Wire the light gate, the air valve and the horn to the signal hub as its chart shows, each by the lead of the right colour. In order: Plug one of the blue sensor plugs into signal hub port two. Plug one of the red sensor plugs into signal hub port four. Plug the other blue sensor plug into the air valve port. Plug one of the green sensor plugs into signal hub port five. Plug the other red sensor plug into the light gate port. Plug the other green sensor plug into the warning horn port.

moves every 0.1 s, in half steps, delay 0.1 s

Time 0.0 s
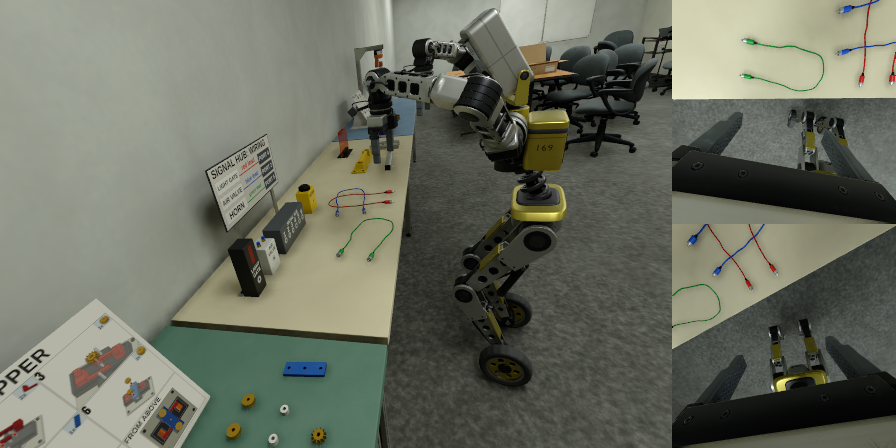C528 R575564577500600500545500589110e627523624 L526577497500600500545500589110e576536447

hold
E491503
E467509
E433518
E401527
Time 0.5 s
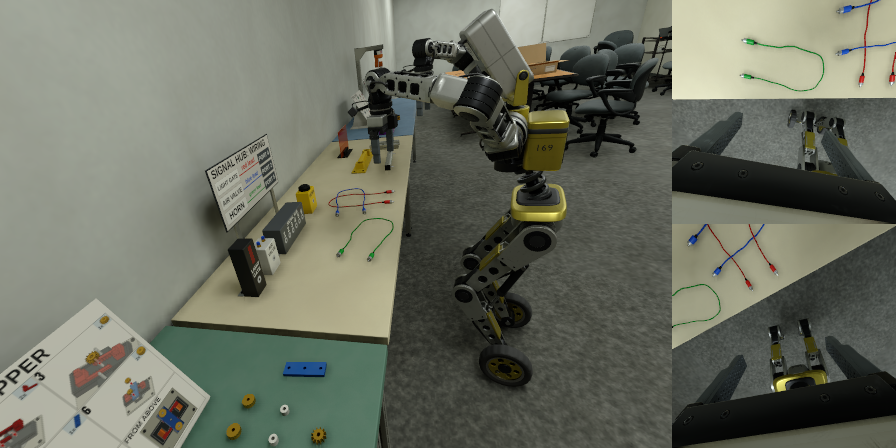C528 R575564577500600500545500589110e627523624 L526577497500600500545500589110e576536447

E380533
E373534
E383532
E407525
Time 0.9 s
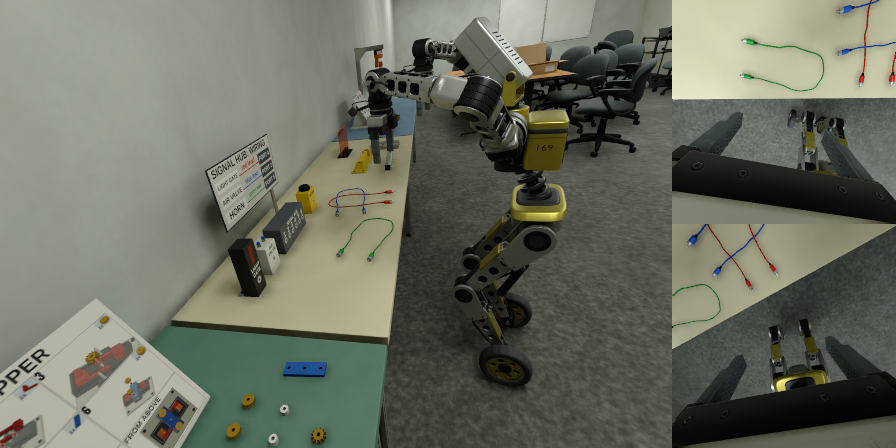C528 R575564577500600500545500589110e627523624 L526577497500600500545500589110e576536447

E442516
hold
hold
hold
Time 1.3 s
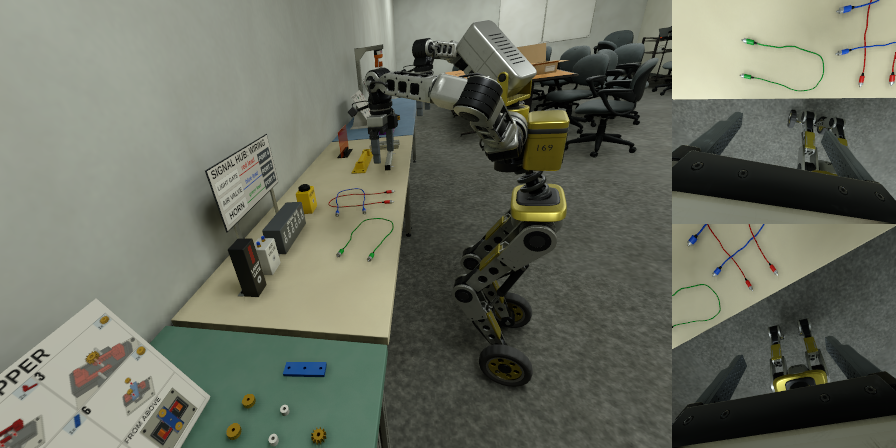C528 R575564577500600500545500589110e627523624 L526577497500600500545500589110e576536447

hold
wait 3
B500500504
B500500511
B500500519
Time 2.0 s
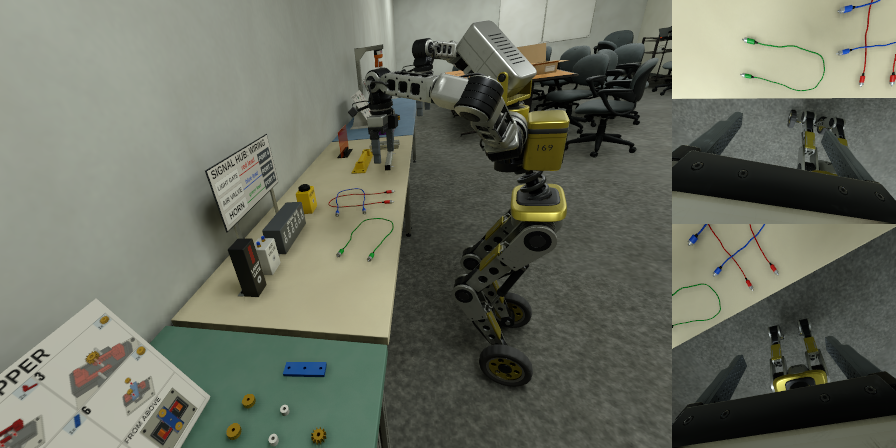C528 R574564576500600500544500590110e626523624 L526577495500600500543500590110e577536446

B500500527
L501500498 B500500536
B500500543
R500500497 B500500550
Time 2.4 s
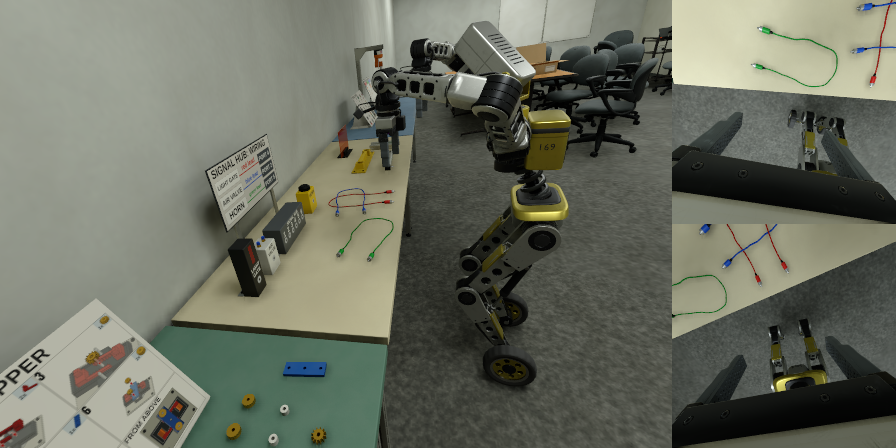C528 R571564569500600500536500593110e620523622 L530577485500600500535500594110e584536441

B500500556
L500500497 B500500562
B500500567
B500500572
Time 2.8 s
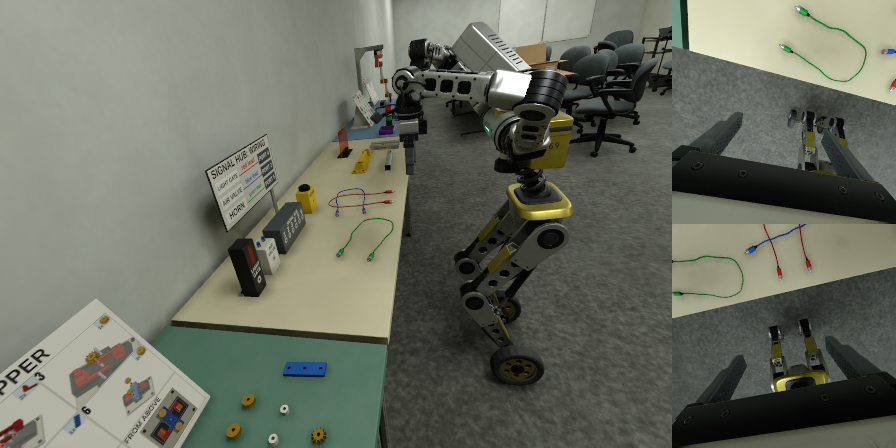C528 R566564551500600500516500599110e602523613 L544577461500600500515500599110e607536428

B500500575
B500500578
B500500579
B500500580
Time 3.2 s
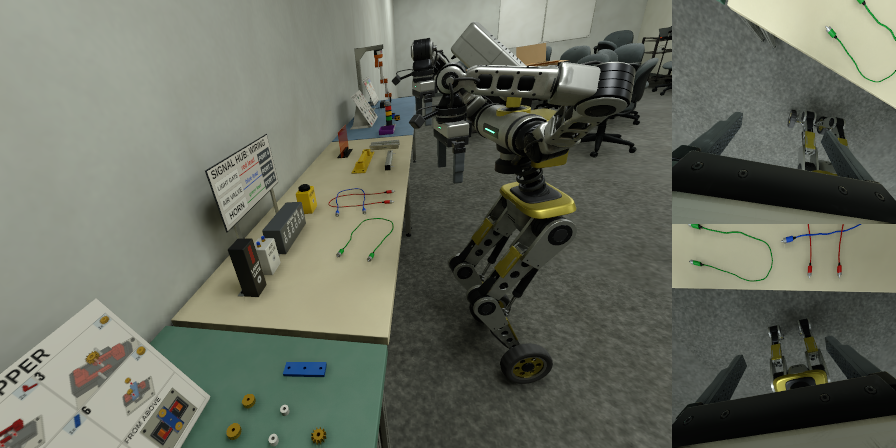C528 R565564534500600500495500600110e589523603 L562577440500600500494500600110e627536422

B500500581
B500500581
B500500579
B500500576
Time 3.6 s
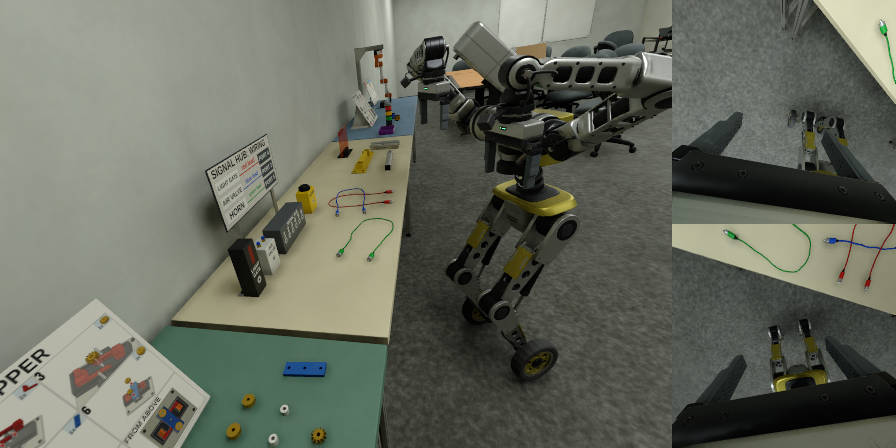C528 R569564513500600500470500595110e575523586 L589577421499600500470500595110e657536420

R500500500 B500500572
B500500568
B500500564
B500500559
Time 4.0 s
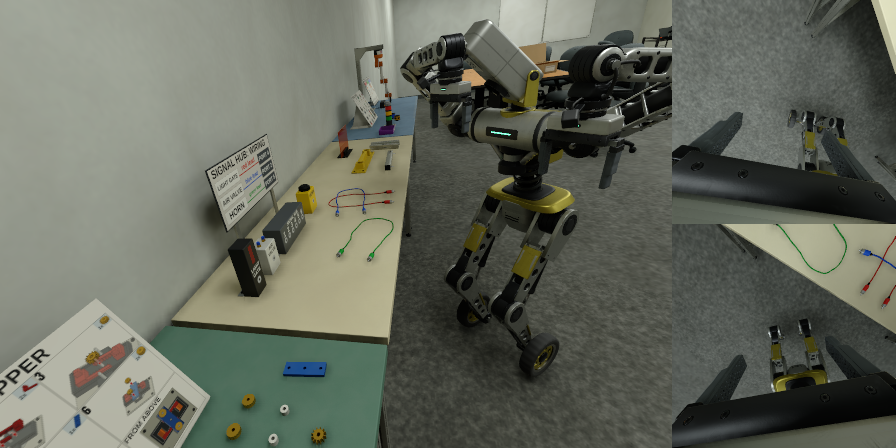C528 R576564495500600500450500587110e566523567 L616577411499600500450500586110e683536424

B500500552
B500500545
L498500502 B500500538
B500500530
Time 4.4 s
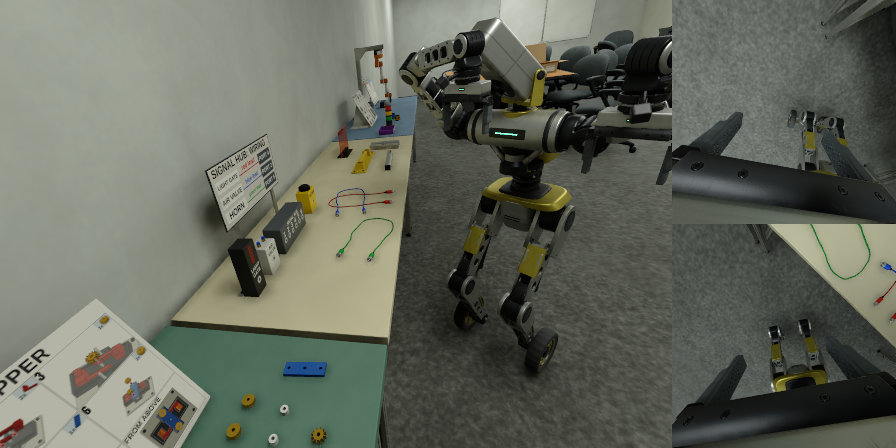C528 R584564484500600500437500578110e562523553 L636577407500600500437500578110e701536431

R498500502 B500500522
B500500514
L498500500 B500500506
B505500501
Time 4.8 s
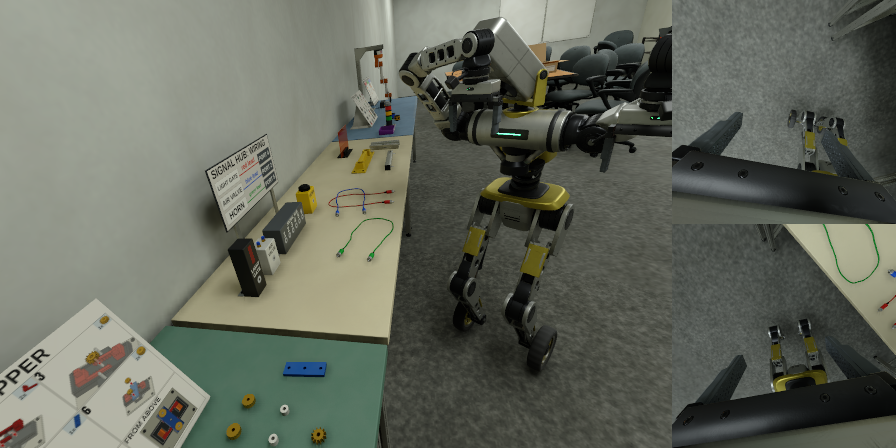C528 R587564481500600500433500574110e561523547 L644577406500600500432500574110e709536435

B516500500
B528500500
B539500500
B548500500
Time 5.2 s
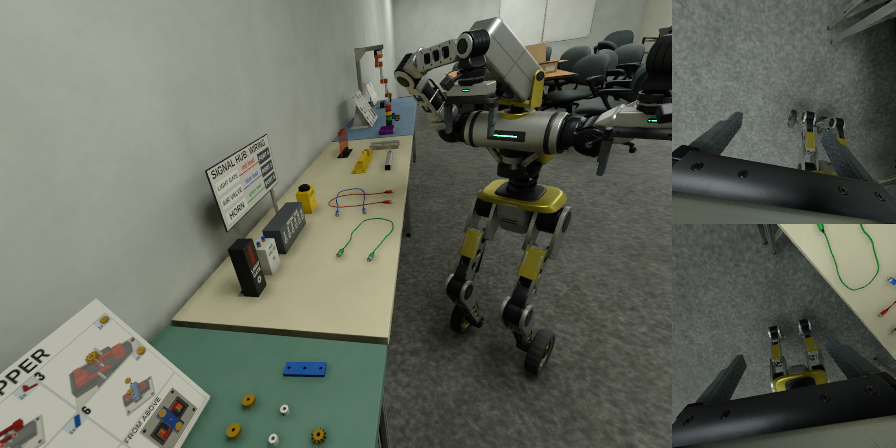C528 R579564473500600500433500574110e553523539 L636577399500600500432500574110e700536428

B555500501
B560500501
B563500500
B563500500
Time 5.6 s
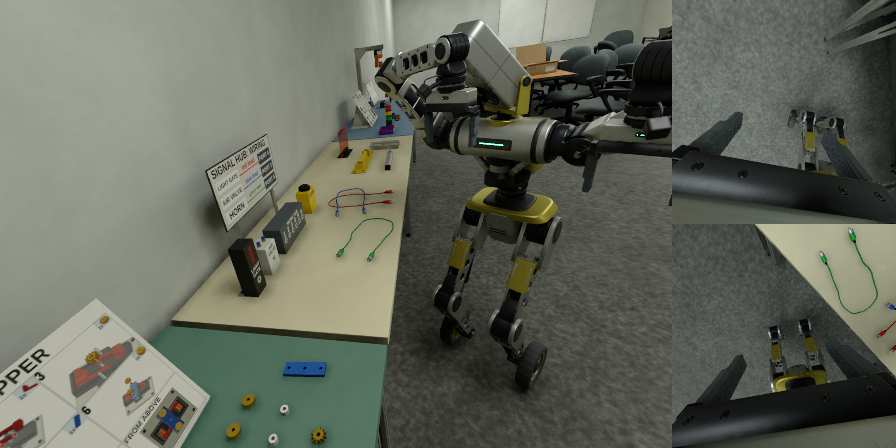C528 R562564458500600500433500574110e539523526 L619577384500600500432500574110e687536415

B561500500
B557500500
B551500500
B542500501
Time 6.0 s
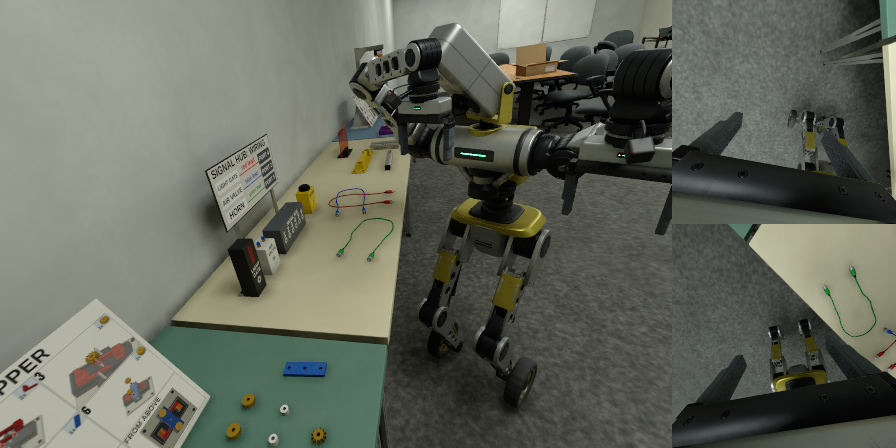C528 R542564440500600500433500574110e519523508 L599577365500600500432500574110e666536396

B532500501
B521500500
L501498502 B509500499
B501500493
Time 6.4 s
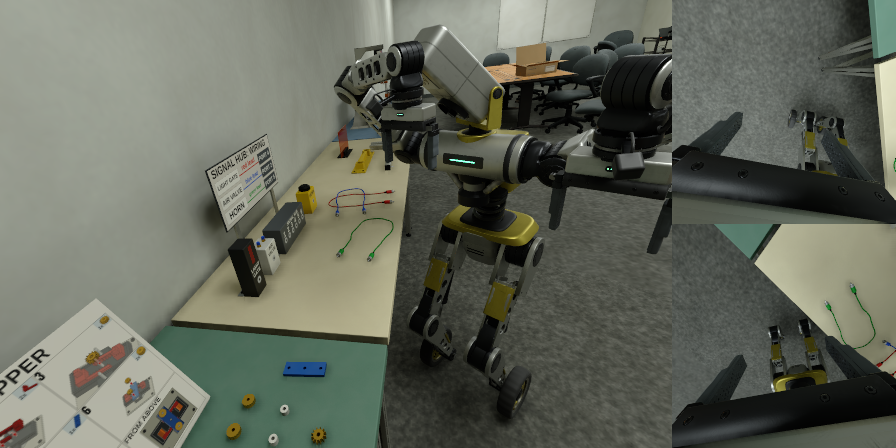C528 R533564431500600500433500574110e508523497 L590577357500600500432500574110e655536386

B499500478
R500500502 B500500461
L496502499 B501500447
R498500502 L496500501 B501500439
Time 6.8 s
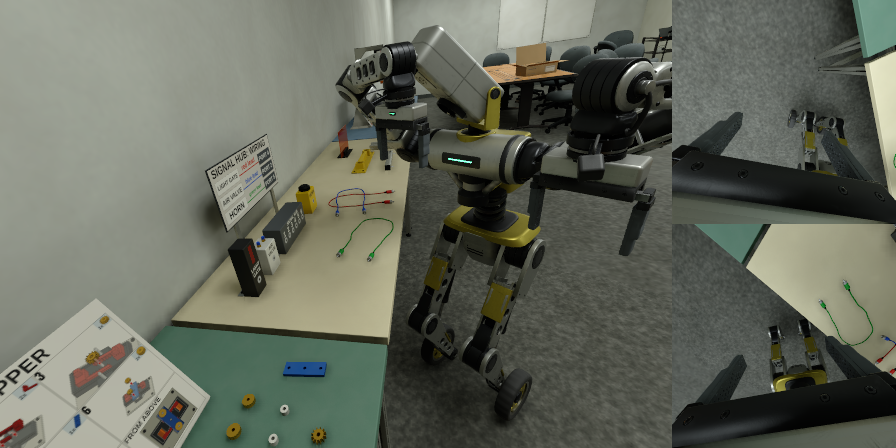C528 R527564439500600500441500581110e509523507 L576577359500600500441500580110e644536380

B500500437
B500500440
B500500449
B500500463
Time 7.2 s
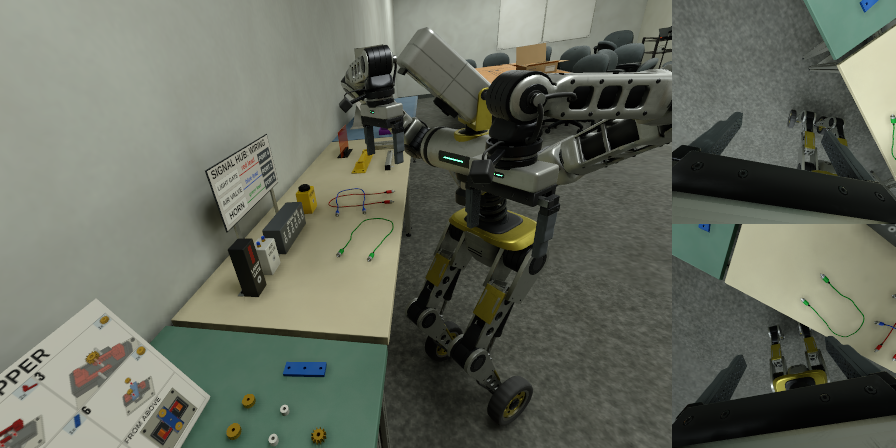C528 R519564452500600500456500590110e514523523 L552577365500600500456500590110e623536374

L502500498 B500500480
hold
R502500498 L504502498
hold
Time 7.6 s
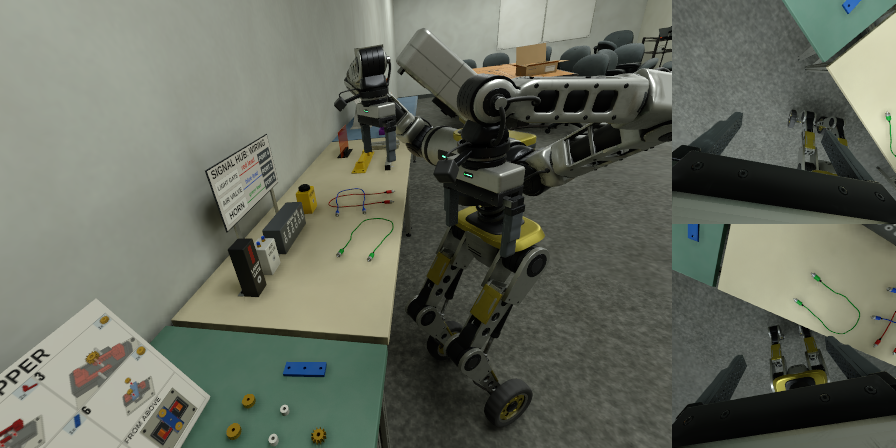C528 R518564455500600500460500592110e515523526 L548577366500600500459500591110e619536373

L500500500
hold
hold
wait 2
R502500500498500498500
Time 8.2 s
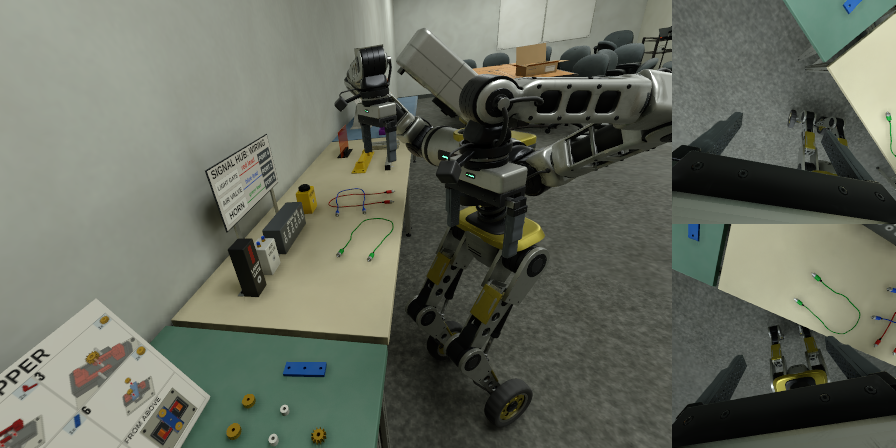C528 R519564455500600500460500591110e515523526 L549577366500600500459500591110e619536373

R508502495496500494500
R515502491493502489500
R523502488488502481500
R529500486482504475500
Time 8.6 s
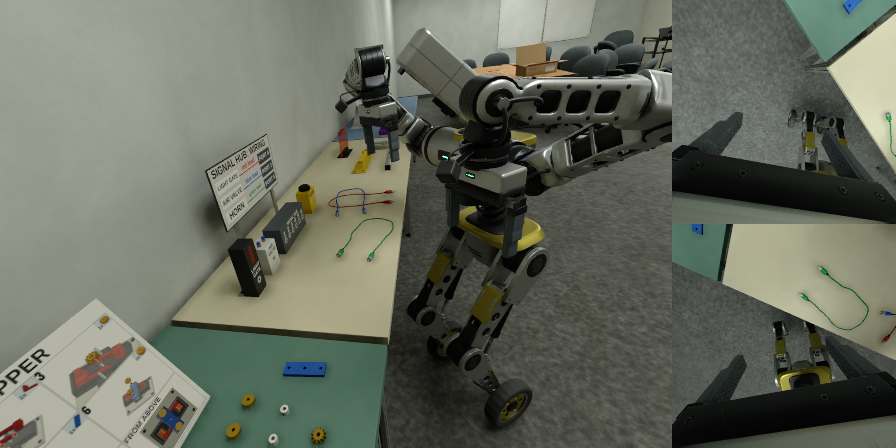C528 R521564453506600495461507592110e514524526 L549577366500600500459500591110e619536373

R537496483479506468500e482516522
R545488480477506460500e480518526
R550480476472510454500e474526528
R552466478472514448500e471532532
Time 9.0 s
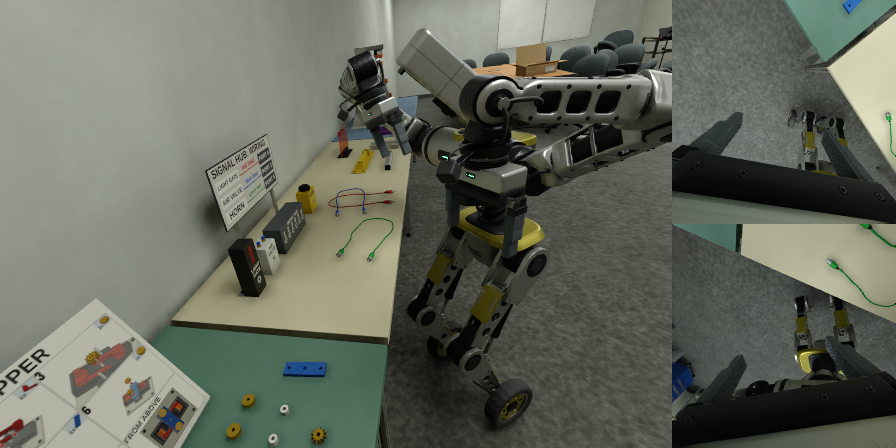C528 R530562449532592478470532590110e510527531 L549577366500600500459500591110e619536373

R551450480471518442500e469536535
R543434482471520434500e469540541
R533420485472524428500
R517406491474528422500
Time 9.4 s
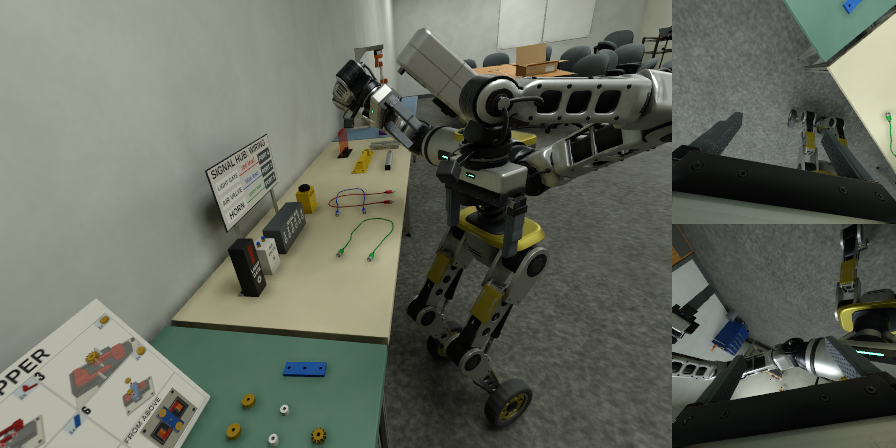C528 R540550445563562453504557582110e503535539 L549577366500600500459500591110e619536373

R496394498477532416500e474556552
R470390506481534411500e482554556
R445392514486534407500e487556557
R417404521490536402500e491560559
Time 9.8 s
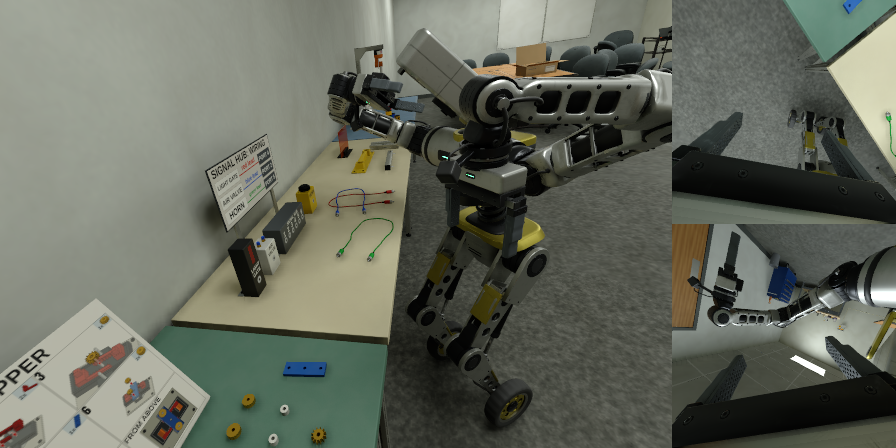C528 R537527445571507430559548565110e498547550 L549577366500600500459500591110e619536373

R394422529496536400500
R375446536500536400500
R361474541506536397500
R357508546510534397500
